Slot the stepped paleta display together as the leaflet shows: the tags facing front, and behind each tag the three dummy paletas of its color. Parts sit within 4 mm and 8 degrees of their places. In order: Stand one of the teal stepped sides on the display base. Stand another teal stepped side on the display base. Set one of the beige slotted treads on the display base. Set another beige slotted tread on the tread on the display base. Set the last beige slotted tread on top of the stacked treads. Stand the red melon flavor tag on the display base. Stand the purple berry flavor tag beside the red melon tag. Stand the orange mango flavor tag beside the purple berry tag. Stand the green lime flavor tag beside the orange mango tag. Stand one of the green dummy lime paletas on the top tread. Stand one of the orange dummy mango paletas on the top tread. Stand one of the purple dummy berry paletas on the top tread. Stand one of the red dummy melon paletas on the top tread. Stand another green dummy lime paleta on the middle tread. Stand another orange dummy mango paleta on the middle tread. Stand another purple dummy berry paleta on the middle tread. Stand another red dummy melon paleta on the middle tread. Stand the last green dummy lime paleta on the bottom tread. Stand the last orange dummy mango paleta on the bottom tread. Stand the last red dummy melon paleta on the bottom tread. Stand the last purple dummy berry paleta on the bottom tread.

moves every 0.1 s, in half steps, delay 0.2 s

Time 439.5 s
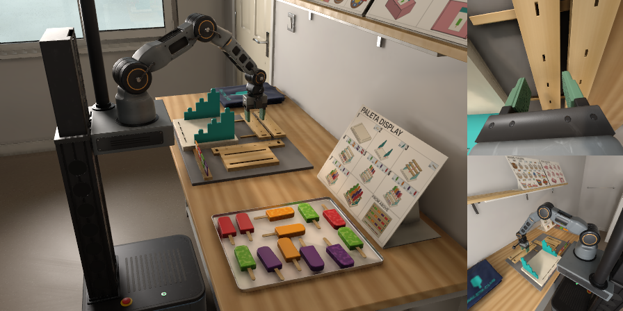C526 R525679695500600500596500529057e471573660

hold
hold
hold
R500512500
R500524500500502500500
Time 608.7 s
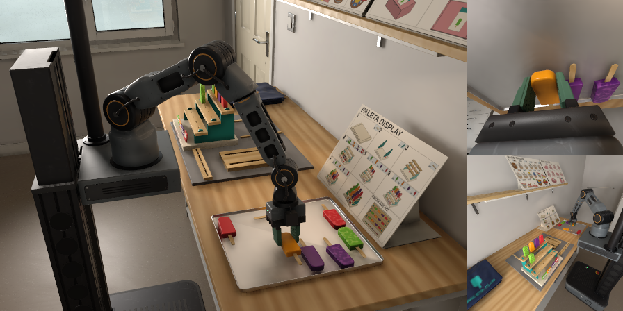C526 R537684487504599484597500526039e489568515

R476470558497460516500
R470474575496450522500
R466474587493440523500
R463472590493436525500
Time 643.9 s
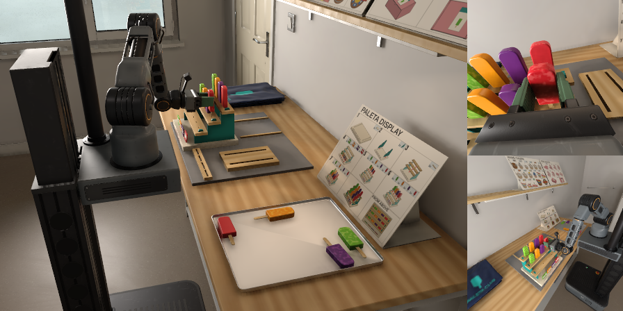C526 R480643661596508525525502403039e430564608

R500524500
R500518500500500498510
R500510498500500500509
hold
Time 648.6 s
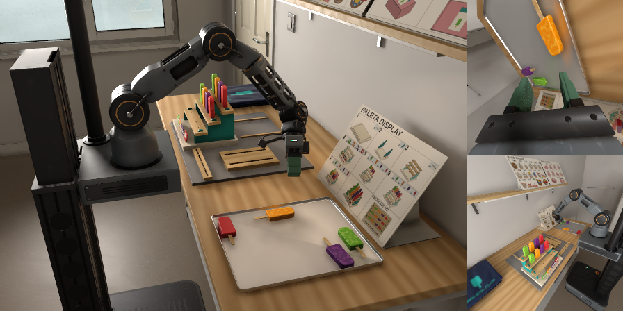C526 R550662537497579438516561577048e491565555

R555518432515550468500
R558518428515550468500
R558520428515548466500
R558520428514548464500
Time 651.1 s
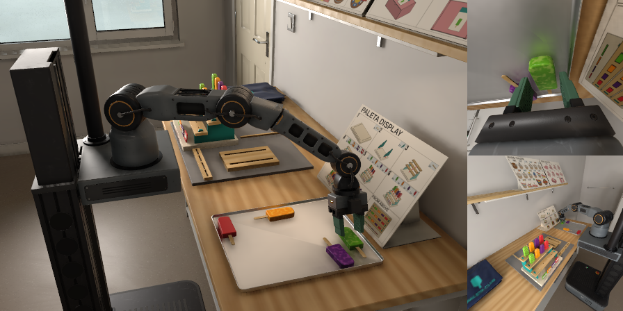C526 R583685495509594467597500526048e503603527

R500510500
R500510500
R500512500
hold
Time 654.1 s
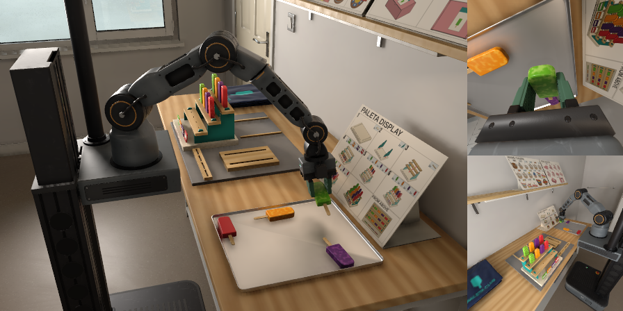C526 R564667525516598492598484508039e493566535

R431456604522520484500
R433456605520518484500
R433456605520516484500
R433456605520514484500
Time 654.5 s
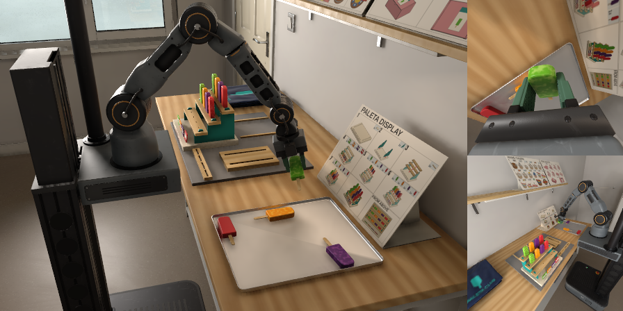C526 R548658548529596505595472490039e479549543

R434456603518512481500
R434454603519510479500
R433454607519508479500
R435454607521506480500
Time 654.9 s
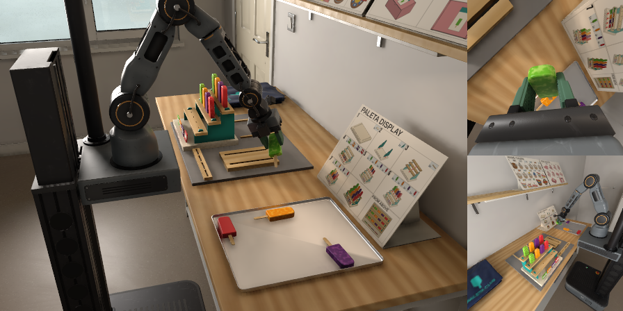C526 R533648571543589515589461475039e463538550

R437452607523504480500
R434450609523502480500
R432450610523502480500
R433452609524500483500
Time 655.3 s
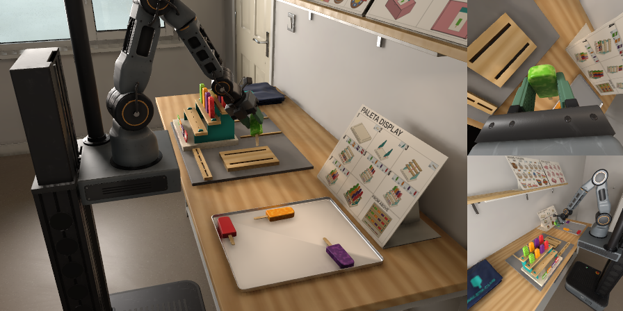C526 R518638594557578525581453465039e448533554

R433452609526500485500
R433452607528500485500
R432452609529502488500
R430452610531502490500
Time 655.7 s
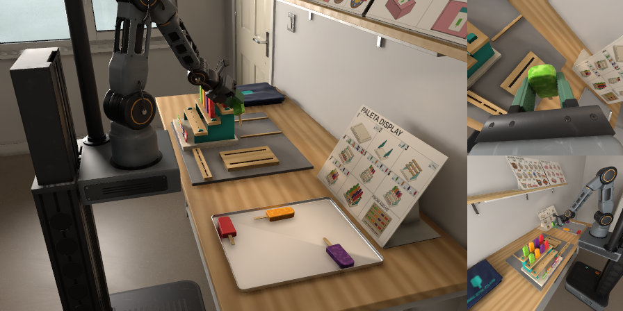C526 R503628617566565537574450455039e438531556

R431452608531504490500
R431454606530508492500
R431454606534512495500
R431454606533514497500
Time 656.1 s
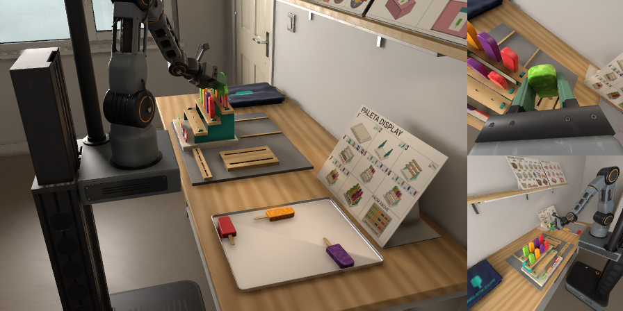C526 R488618640573549548568456441039e434531561

R431456604535516501500
R432462602536518503500
R429472604536524503500
R432486602533526507500
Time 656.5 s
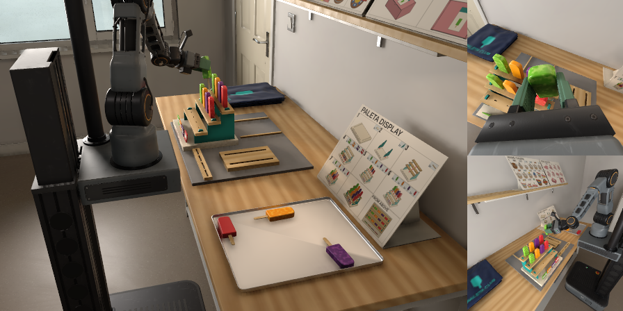C526 R472608663579536550560474424039e429535572

R439508598529526508500
R450528586525526507500
R459552571519524508500
R469576561513520507500
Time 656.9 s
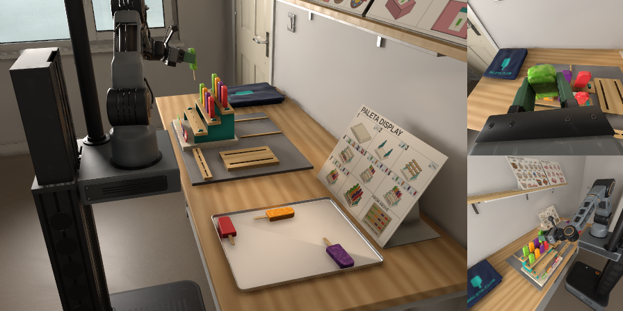C526 R458607685586530540543496410039e423546591

R482598547505516505500
R493610535500512502500
R500604520496508501500
R506590509494504501500
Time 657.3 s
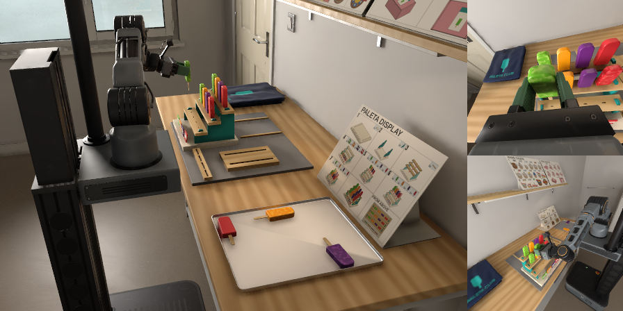C526 R452625698590532529529505404039e418566608

R507568504
R506544501498500500500
R504522501
hold
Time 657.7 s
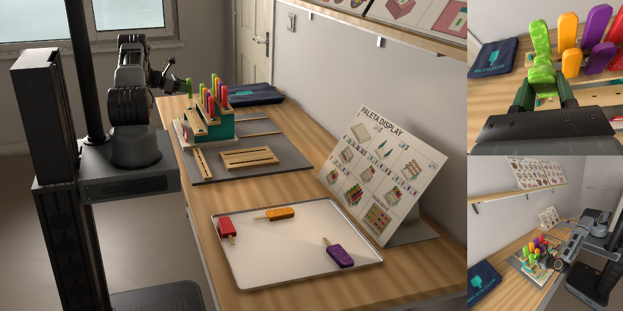C526 R453643700591533525526502403039e417582616

R500500500
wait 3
R500500500
R500504500
R500506500
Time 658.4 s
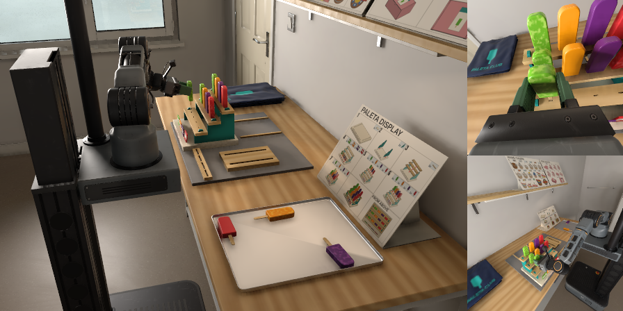C526 R453645700591533525526502403039e417584617

R500506500
R498506500
R498508500
R500508500
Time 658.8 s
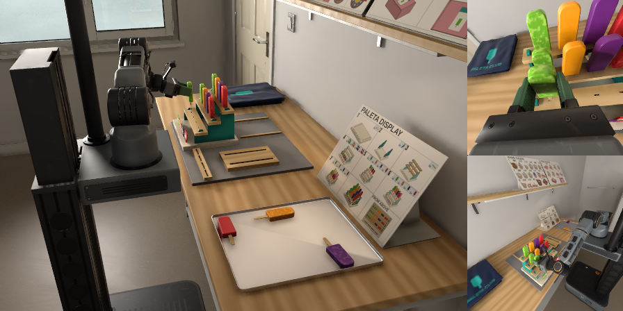C526 R453646700591533525526502403039e417585617

R500506500498498500500
R500506500
R500506500
R500506500
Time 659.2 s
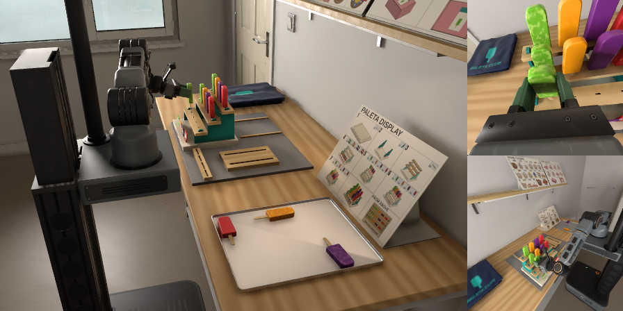C526 R453648701591533525526501404039e417586617

R500508498
R500510498
R500510500
R500506500
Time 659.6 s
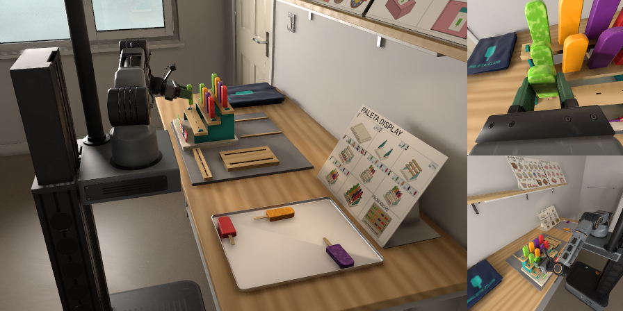C526 R453649701591533525527501404039e417587618

hold
hold
R500512500
R500526500
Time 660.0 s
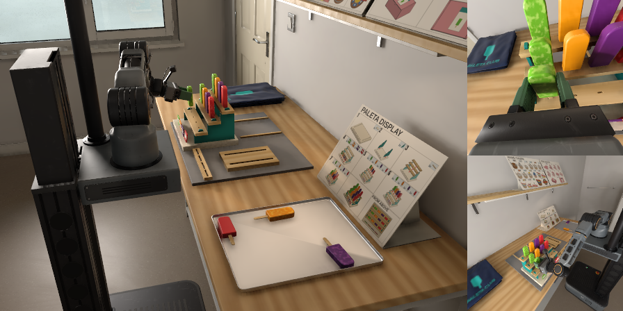C526 R453651701591533525527501404039e417588618

R500532500
R500528500
R500524500
R500518500500500502510
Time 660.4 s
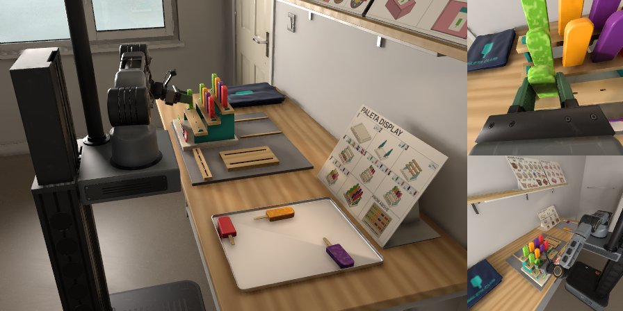C526 R453656701591533525526501404039e417592619

R500508498500500502509
hold
R500500500
hold
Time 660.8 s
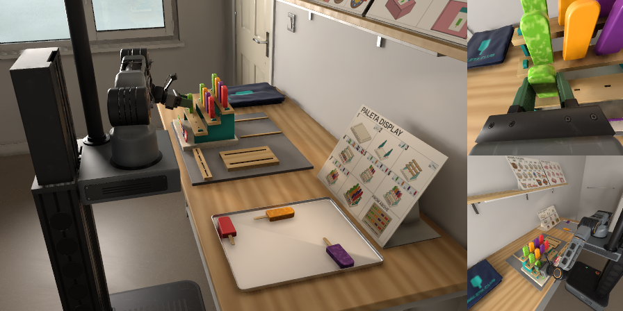C526 R453659701591534525526501404039e417595619

hold
R496498497
R481494494
R463488490
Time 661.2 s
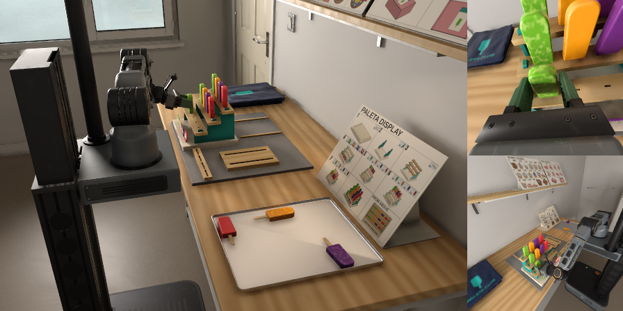C526 R453660701591534525526501404048e417595619

R459476489
R468464489
R480460488498498498500
R487462483496494499500
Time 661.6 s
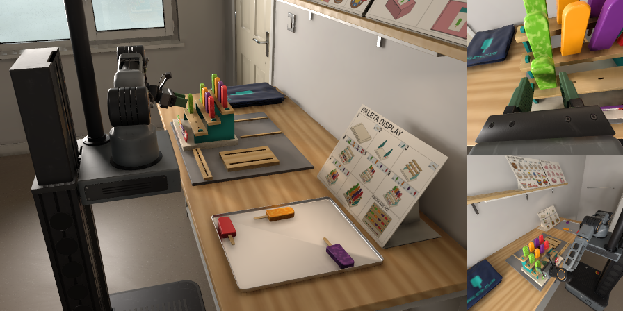C526 R446657699590534525527501404048e413591618

R503472468490488500500
R518484451484482499500
R537500432479476502500
R550510416474474505500
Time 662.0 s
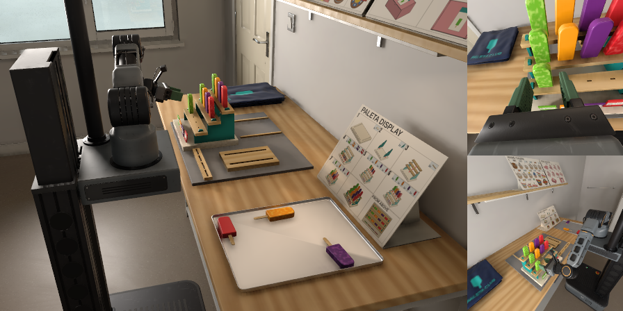C526 R444649694589534529532497405048e412580615

R558518400473474511500
R561522394474476515500
R564522389475480521500
R562522388476484526500
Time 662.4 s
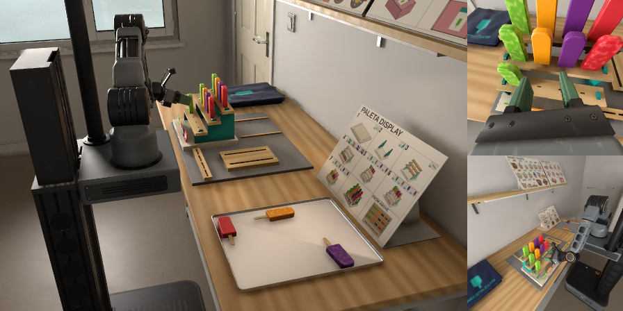C526 R454651677581543539550483415048e419562607

R562522388480490528500
R562524388482496529500
R560522388485502532500
R560522388487506532500
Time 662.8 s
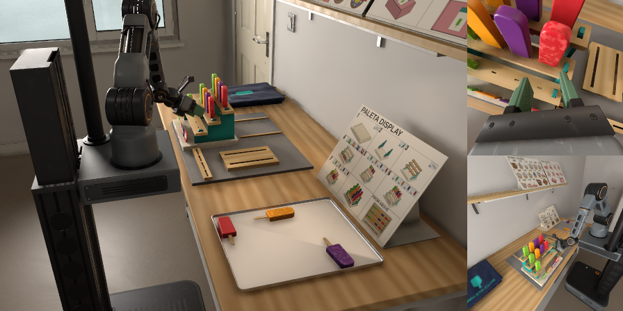C526 R467656652566564540564479426048e431549595

R560522386487510532500
R560522388489514534500
R560520388493518535500
R562520388493522533500
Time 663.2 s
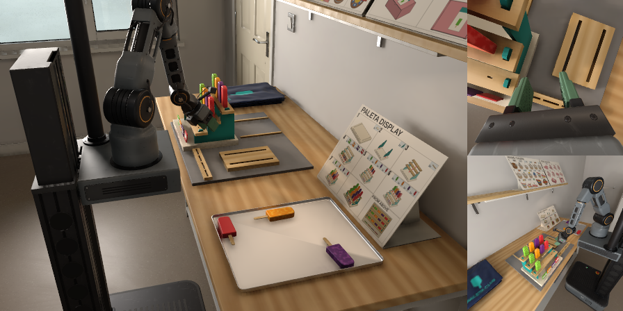C526 R481661628550581531566487426048e444542583

R560520390493524531500
R559520392495524532500
R562520390497524532500
R562522390496524530500
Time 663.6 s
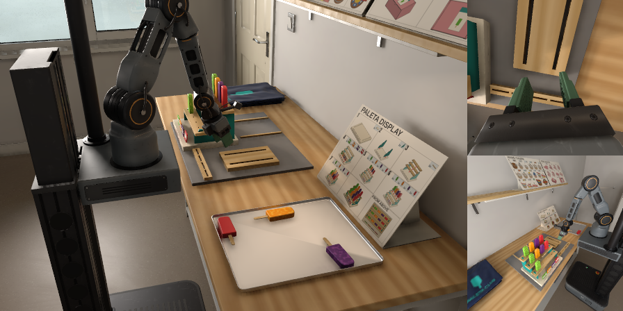C526 R494665603531593520556499417048e456540571

R562524388496522528500
R560522390495518525500
R561520392495514523500
R566520391493512523500
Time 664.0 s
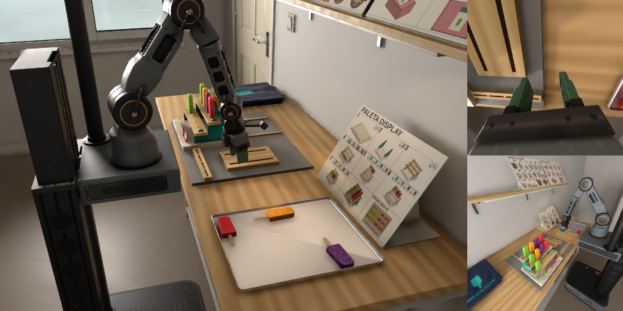C526 R508669578510599514539509409048e470544559

R565520393490510520500
R565518393488506520500
R563518395486502518500
R562518398484500517500
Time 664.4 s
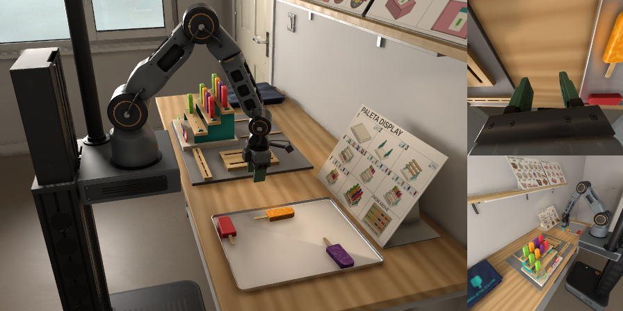C526 R521673553493599508529510405048e482551546

R552520417483500515500
R542524435485500511500
R529528461491498506500
R516528481495498503500
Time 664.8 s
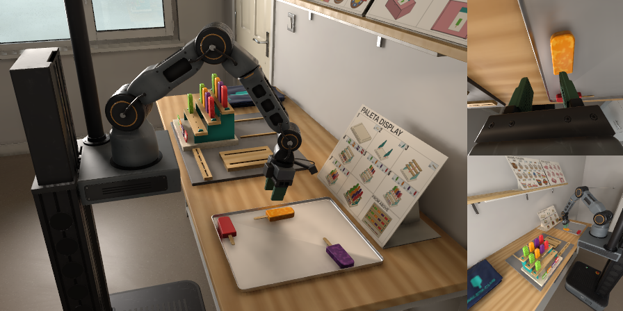C526 R533677531479598498526503404048e491563537

R507518495
hold
R502502502500500500500
hold
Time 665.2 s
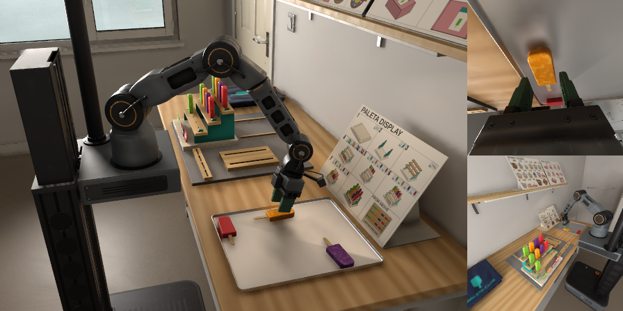C526 R537682525475597493527500404048e495570534

hold
hold
hold
hold
R500500502
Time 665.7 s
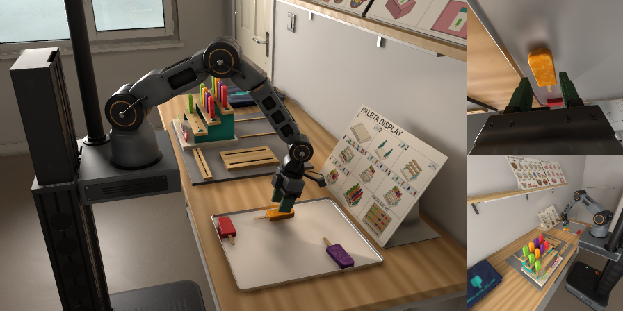C526 R537682525475597493527500404048e495570534

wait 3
R500502500
R500506500
R502510498
R502512498
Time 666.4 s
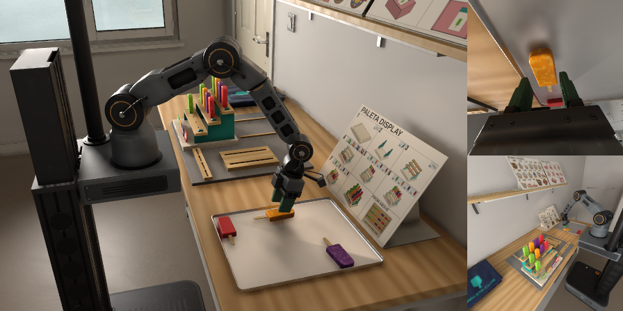C526 R537682525475597493527500404048e495570535

R500512500
R500510500
R500510500
R500512500
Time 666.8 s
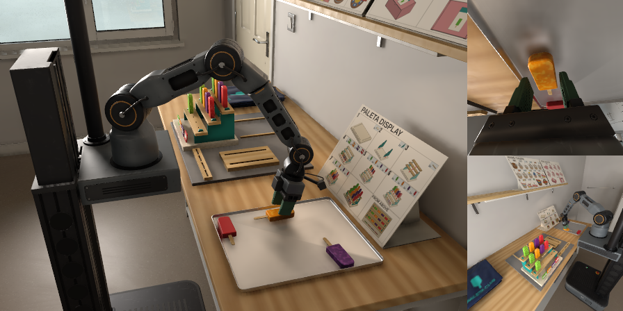C526 R537685525475597493527500404048e496572534

R500512500
R500510500
R500510500
R500510500
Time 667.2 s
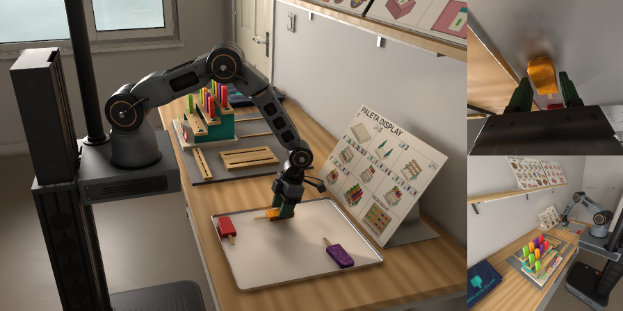C526 R537687525475597493527500404048e497574534

R500506500
hold
hold
R500500500500500500460
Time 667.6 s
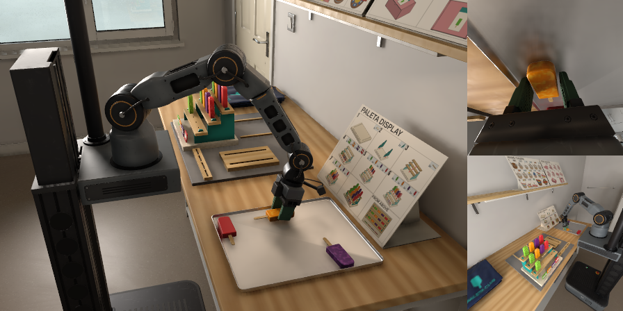C526 R537689525475597493527500404048e498575534

R500500500500500500460
R500500500500500500460
R500500500500500500460
R500500500500500500490
R500500500500500500490
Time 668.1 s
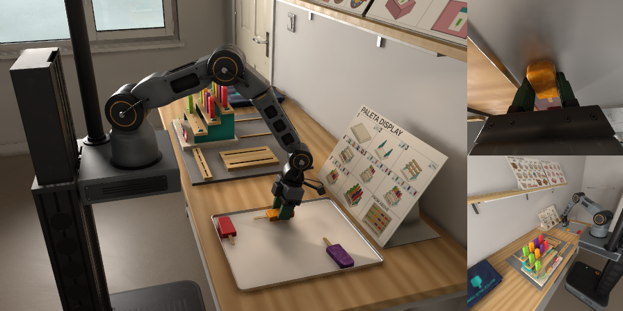C526 R537689525475597493527500404040e498575534

R500500500500500500490
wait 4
R500476500
R500452502500500498500
R496436509501500494500
R490432520502500490500
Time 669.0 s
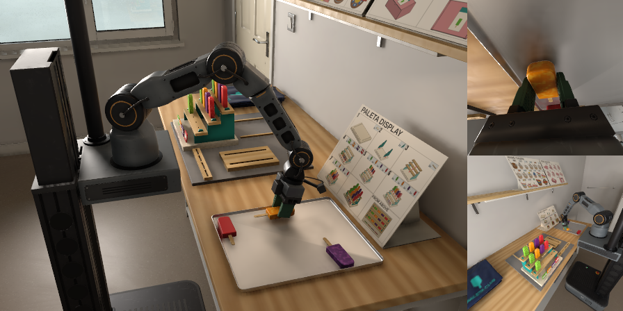C526 R537686525476597493527500404039e497574534

R481434543507500485500
R470440563512502482500
R459450577513502478500
R455462587513500478500
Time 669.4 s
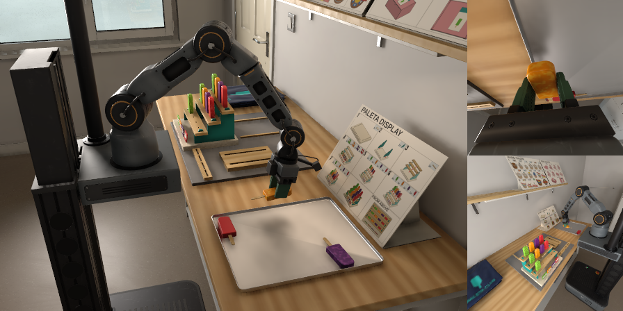C526 R534672532485599497526501404039e489560537

R452470594513500478500
R449476596513498478500
R450478594511496478500
R452480594511494478500
